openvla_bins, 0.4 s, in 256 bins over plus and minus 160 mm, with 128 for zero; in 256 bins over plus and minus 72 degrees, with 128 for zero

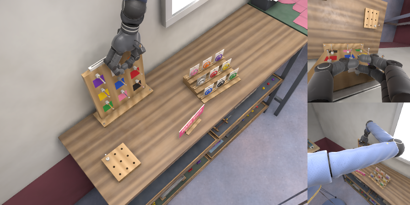R -127 -125 1016, -25 67 70, -72 35 -60, 0, tips 0 -11 159, 15 10 161, -15 8 161. Base. Camera 1069, -5 -55 -83

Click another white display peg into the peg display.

122 121 130 128 128 128 0 128 129 127 128 127 127 128 126 128 128 128 128
